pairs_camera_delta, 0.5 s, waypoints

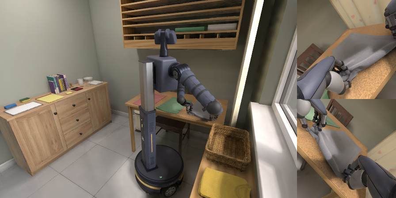R 583 189 1393, 8 83 55, 26 -55 79, 0, tips 14 42 123, 21 53 126, 5 47 124, -13 47 121, -27 49 109. L 413 132 1519, 16 86 49, -72 44 -54, 15, tips 16 -35 122, 21 -62 125, 4 -67 124, -13 -65 121, -28 -66 109. Base. Camera 788, -3 -92 -39

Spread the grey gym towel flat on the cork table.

R: position x=+0 y=+0 z=+0 rotation rx=-0.8 ry=-0.2 rz=+0.4 thumb thumb_x=+5 thumb_y=+28 thumb_z=-14 index index_x=-3 index_y=-22 index_z=-10 middle middle_x=+0 middle_y=-5 middle_z=-3 ring ring_x=+0 ring_y=+0 ring_z=+0 little little_x=+0 little_y=+0 little_z=+0 | L: position x=+12 y=-8 z=+19 rotation rx=-4.4 ry=+4.9 rz=+7.7 grip=+1 thumb thumb_x=-1 thumb_y=+4 thumb_z=+3 index index_x=+0 index_y=-1 index_z=+1 middle middle_x=+0 middle_y=+4 middle_z=+0 ring ring_x=+0 ring_y=+0 ring_z=+0 little little_x=+0 little_y=+0 little_z=+0 | base forward=+0 left=+0 turn_left=+0.0
